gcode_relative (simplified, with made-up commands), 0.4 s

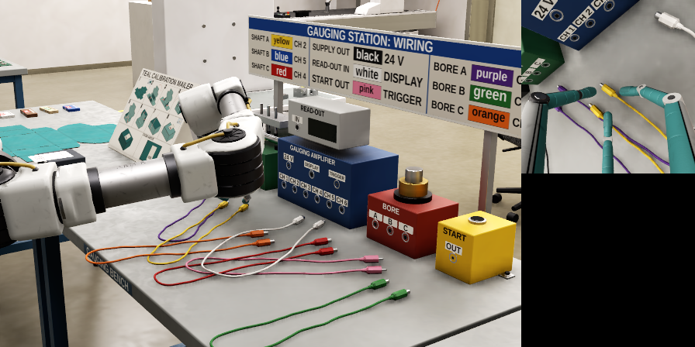R 655 182 903, 43 37 -82, -62 -54 -57, 43, tips 0 -28 200, 24 14 200, -24 14 200. Base. Camera 43 -1383 1447, 38 88 -28, 92 -40 -1

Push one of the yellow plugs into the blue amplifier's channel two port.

G91 G1 X6.5 Y5.6 Z-12.3 A0.0 B0.0 C0.0 S36.2
M100 (thumb) 0.0 5.2 0.0
M100 (index) -3.6 -2.1 0.4
M100 (middle) 3.6 -2.1 0.4
